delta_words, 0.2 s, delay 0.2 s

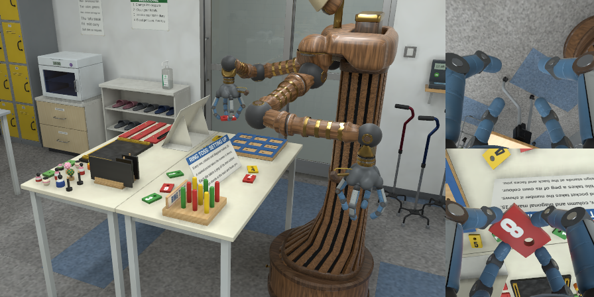R 32 675 2198, -1 100 0, -98 -1 -22, 77, tips 0 -47 179, 36 0 179, 0 49 178, -35 0 178. L 492 760 1343, 0 100 0, -80 0 60, 80, tips 0 49 179, 49 0 179, 0 -50 179, -50 0 179. Base. Camera 1755, 0 37 93, 100 -1 0

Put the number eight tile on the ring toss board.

R right 25 up 4 away 62 cw 9 tipright 1 close 15t500508497i488500495m500489497r511500495 L right 0 close 1t500500501i500500500m500500500r500500500 B500500500
